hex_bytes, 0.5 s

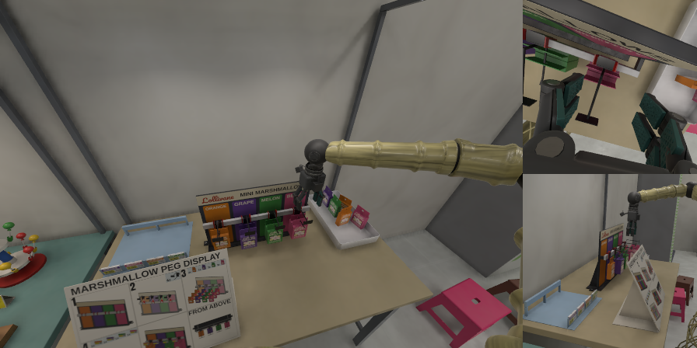R 190 494 539, 0 100 0, 96 1 27, 79. Base. Camera 760, 0 55 84, 100 0 0

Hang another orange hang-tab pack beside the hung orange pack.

87FDA596081281577C4B2800800800
